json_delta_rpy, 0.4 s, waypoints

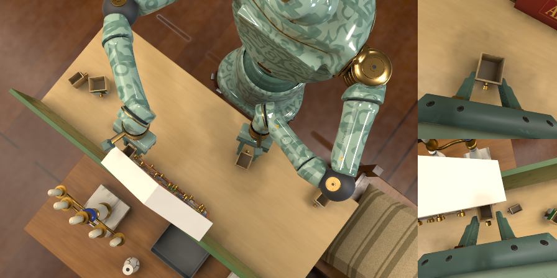R 639 -143 261, 37 1 -93, 0 -100 -1, 36. L 431 137 31, 54 15 -83, 26 -97 0, 47. Base. Camera 569 84 1335, -8 -6 -100, -62 79 0

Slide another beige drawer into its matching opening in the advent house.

{"right": {"position": {"x": -20.0, "y": -1.0, "z": 3.7}, "rotation": {"roll": 0.0, "pitch": -10.1, "yaw": 0.0}}, "left": {"position": {"x": -0.2, "y": -0.4, "z": 41.5}, "rotation": {"roll": 0.0, "pitch": -0.1, "yaw": 0.1}, "grip": 0.33}, "base": {"forward": -0.1, "left": 0.0, "turn_left": 0.0}}
